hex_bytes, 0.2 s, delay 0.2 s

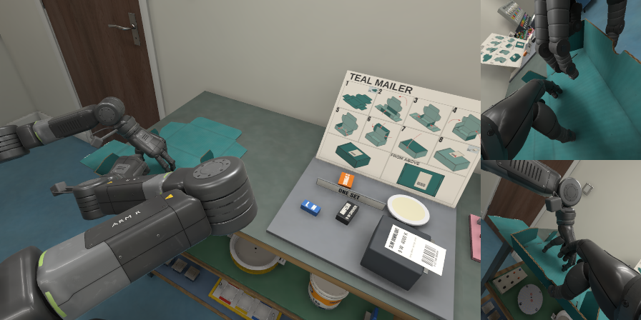R -282 569 578, 4 89 45, 8 -46 89, 63, tips 16 6 124, 24 85 125, 6 84 126, -10 40 66, -22 39 60. L -255 625 691, 6 99 13, -94 1 34, 85, tips 14 4 124, 24 -98 125, 6 -94 125, -10 -40 66, -21 -39 60. Base. Camera 1441, 2 65 76, 100 -3 0

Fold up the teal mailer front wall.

7D385880F8008008008057FF81080380080080080080080080080080080080080080080080080080080049F7F375F80D7EE86680E80184D7FF8018007D78028017E2800800800
